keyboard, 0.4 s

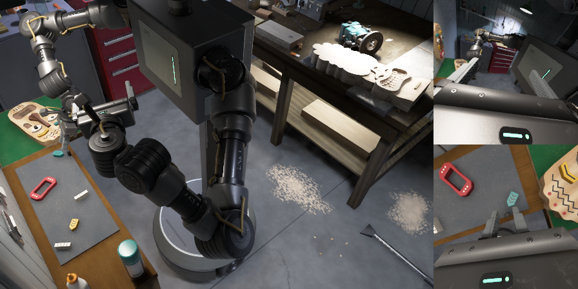R -597 975 904, -38 90 -22, -50 0 86, 30. L -264 507 629, -30 7 95, 95 -12 30, 110. Base. Camera 1056, 0 74 68, 100 0 0

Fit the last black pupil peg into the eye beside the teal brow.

R> d1 f10 s1
